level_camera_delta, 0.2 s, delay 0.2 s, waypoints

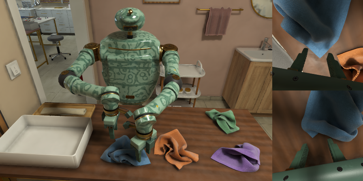R -109 612 633, 1 100 1, -13 1 -99, 50. L 31 637 519, 0 100 0, 71 -1 71, 49. Base. Camera 686, 0 51 86, 100 0 0

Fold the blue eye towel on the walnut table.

R501500500500500500500 L500508499500532500496 B500500500
